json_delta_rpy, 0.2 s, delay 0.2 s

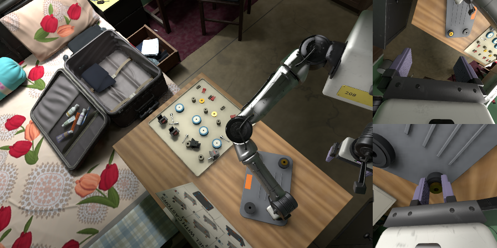R 518 -117 53, 0 0 -100, -86 50 0, 29. L 369 -18 465, 0 0 -100, 0 -100 0, 94. Base. Camera 753 -222 1299, -31 -33 -89, -48 87 -15

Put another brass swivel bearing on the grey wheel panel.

{"right": {"position": {"x": 0.0, "y": 0.2, "z": -1.0}, "grip": 0.24}}
